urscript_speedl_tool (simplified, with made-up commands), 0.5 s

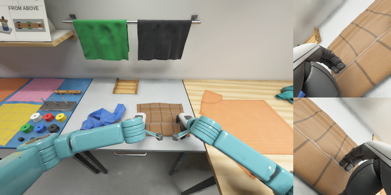R 167 509 289, 0 100 4, 1 -4 100, 69, tips 15 4 124, 21 89 125, 4 88 125. L -24 509 291, 0 100 4, -1 4 -100, 69, tips 15 -5 124, 21 -89 125, 4 -89 125. Base. Head 0 45. Camera 1290, 0 71 71, 100 0 0

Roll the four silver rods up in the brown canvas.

right: speedl(in_tool([0.000, -0.001, 0.008, 0.00, 0.00, 0.00]), a=5)
right: rq_move(70)
right: set_thumb([0.000, 0.000, 0.000])
right: set_index([0.000, 0.000, 0.000])
right: set_middle([0.000, 0.000, 0.000])
left: speedl(in_tool([-0.001, 0.000, 0.006, 0.00, 0.00, 0.00]), a=5)
left: rq_move(73)
left: set_thumb([0.000, 0.000, 0.000])
left: set_index([0.000, 0.000, 0.000])
left: set_middle([0.000, 0.000, 0.000])
set_base([0.000, 0.000, 0.000])
set_head([0.00, 0.00])
